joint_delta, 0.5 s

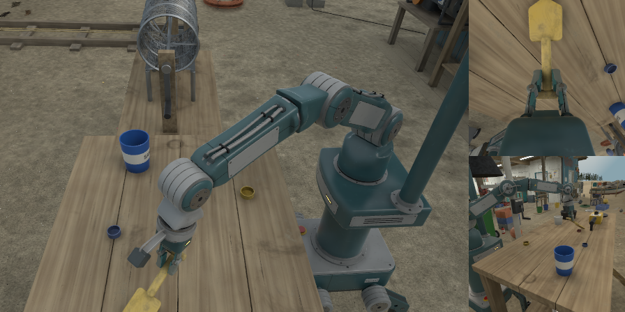R joints -37 54 47 -4 68 164, 599 418 105, 19 6 -98, 80 -59 12, 15. Base. Camera 554 857 729, -12 -77 -63, -99 10 6

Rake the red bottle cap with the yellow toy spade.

R527372744500382482485 B500500500
